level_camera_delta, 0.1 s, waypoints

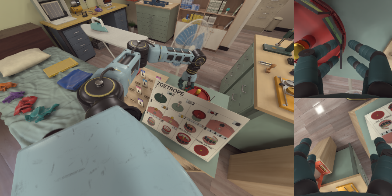R 423 268 -68, 0 100 0, -52 0 85, 112, tips 19 -66 131, 19 66 131, -19 66 131, -19 -66 131. L 258 506 456, 1 100 -1, -94 2 33, 18, tips 18 17 131, 19 -17 131, -19 -17 131, -19 17 131. Base. Head 59 54. Camera 624, 0 81 59, 100 0 0

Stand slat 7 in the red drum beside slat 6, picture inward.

R500500500500500500500 L499470500500500500501t500501500i500499500m500500500r500501500 B500500500 E499500
